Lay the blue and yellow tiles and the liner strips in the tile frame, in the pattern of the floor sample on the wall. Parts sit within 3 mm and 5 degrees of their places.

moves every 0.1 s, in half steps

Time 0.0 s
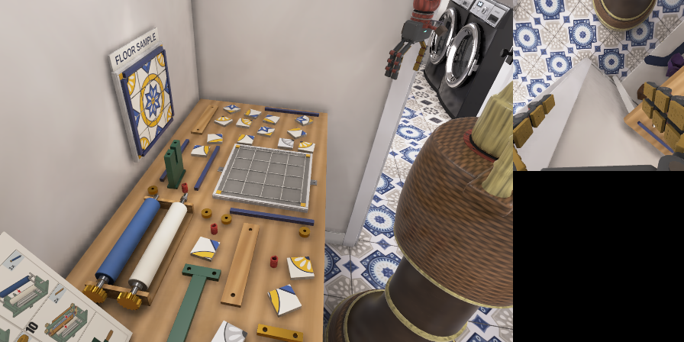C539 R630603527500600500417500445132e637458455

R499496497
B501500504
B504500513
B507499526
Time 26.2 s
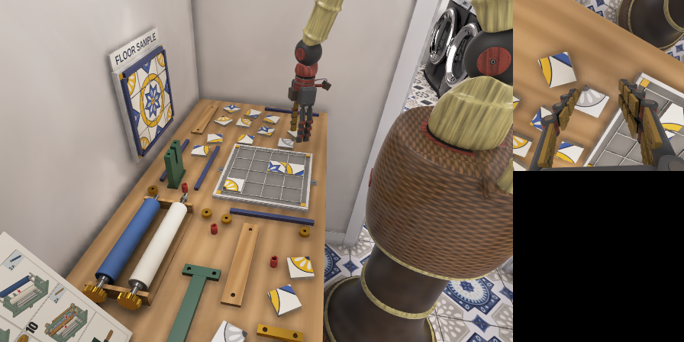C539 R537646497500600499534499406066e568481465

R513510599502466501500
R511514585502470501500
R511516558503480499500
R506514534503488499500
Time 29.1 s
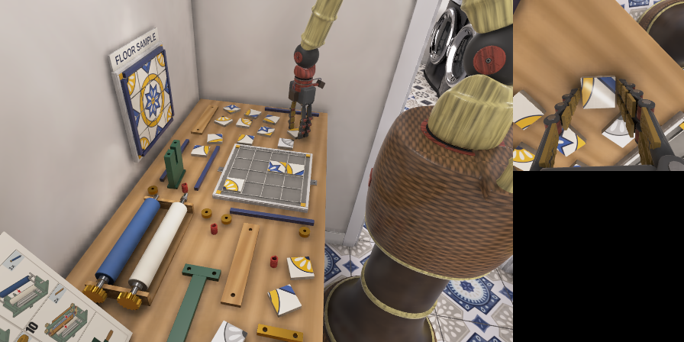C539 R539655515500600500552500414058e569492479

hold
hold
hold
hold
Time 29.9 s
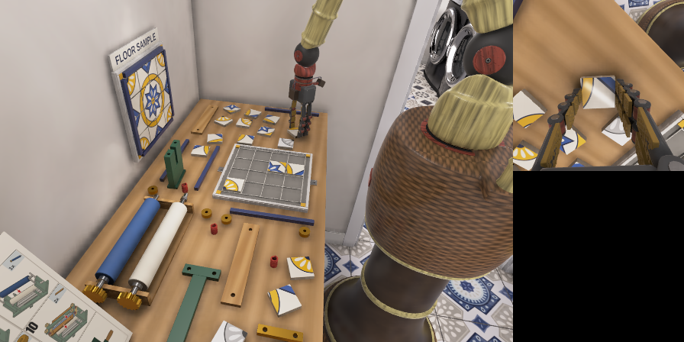C539 R539653514500600500551500414054e569491478

R489464473500508500500
R478466448500512500500
R467470425500516500500
R458474410500520500500
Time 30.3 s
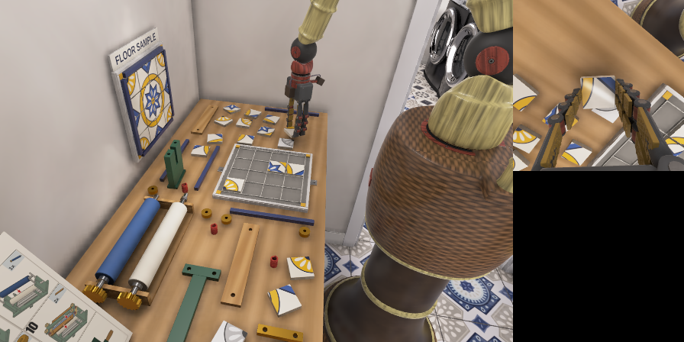C539 R534647505500600501544501410054e568485470

R454478404500522500500
R455482402498524499500
R455486402497524501500
R453488403497524501500
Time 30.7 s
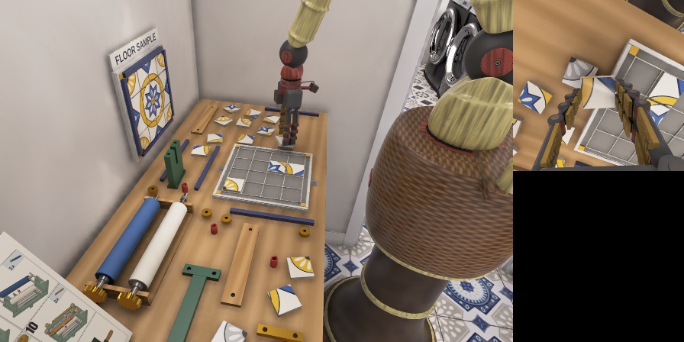C539 R524644485500600501528501404054e562481457

R453490401497524501500
R455490402497524501500
R455492402499524502500
R453494403499522502500
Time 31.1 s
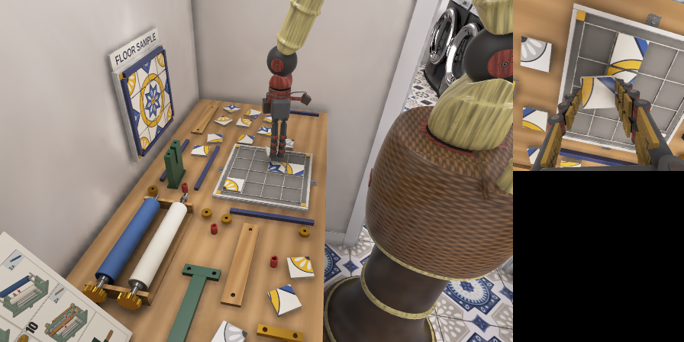C539 R513642462500600501509501400054e556479444

R453496403497522501500
R453498403497524501500
R453502403497524501500
R456506409498522499500
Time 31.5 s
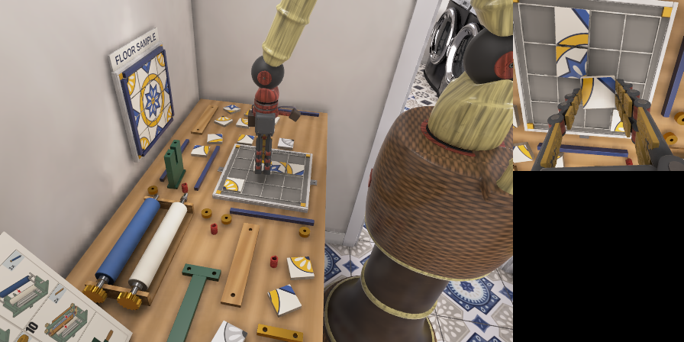C539 R504643443500600501494501400054e550480431

R461510418497520501500
R471514435499516502500
R482516458499510502500
R491512481497506501500
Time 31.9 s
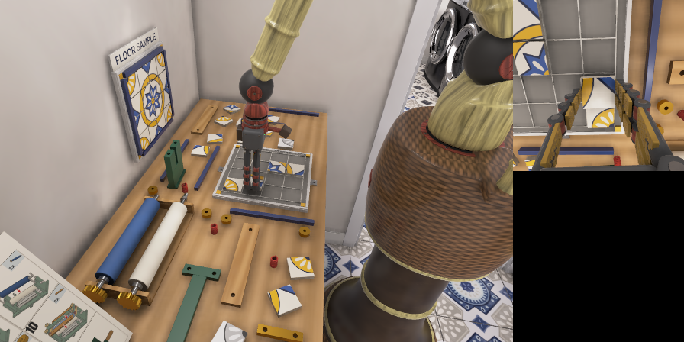C539 R497646429500600501483501402054e545484423

hold
hold
Re478498499
hold
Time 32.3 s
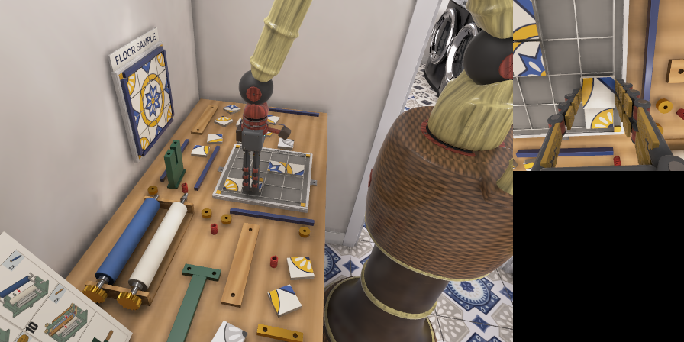C539 R497647428500600500481500402054e544484423

hold
hold
hold
hold
R505496504
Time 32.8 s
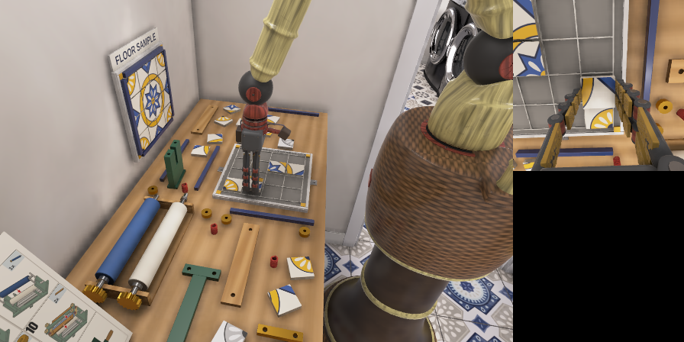C539 R497647428500600500481500402054e543484423

hold
hold
hold
R504508500
R504518500
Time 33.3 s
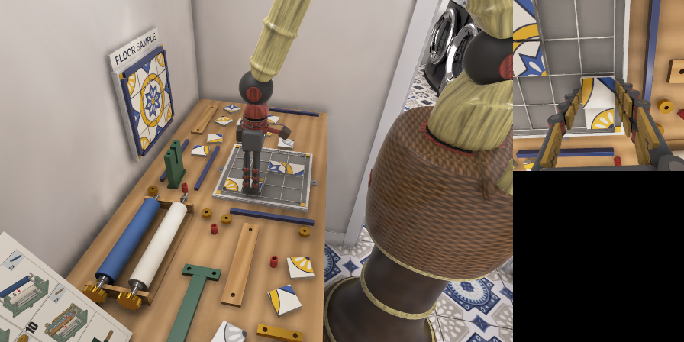C539 R497647429500600500481500402054e543484423

R504520500
R502514501502500501510
R504506502502500501508
R504500502500500500500
